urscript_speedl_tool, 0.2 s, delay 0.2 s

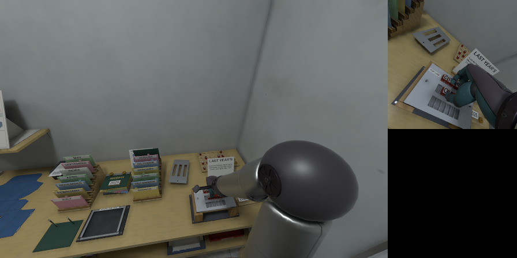R 86 657 400, 1 100 -4, -13 4 99, 15, tips 15 27 124, 15 70 126, 7 44 66, -10 41 59, -22 41 53. Base. Camera 785, 0 54 84, 100 0 0

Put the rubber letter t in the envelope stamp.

speedl(in_tool([-0.089, 0.179, -0.110, 0.04, 0.00, 0.00]), a=5)
rq_move(218)
set_thumb([0.000, 0.000, 0.000])
set_index([0.000, 0.000, 0.000])
set_middle([0.000, 0.000, 0.011])
set_ring([0.000, 0.000, 0.007])
set_little([0.000, 0.000, 0.005])
set_base([0.000, 0.000, 0.00])
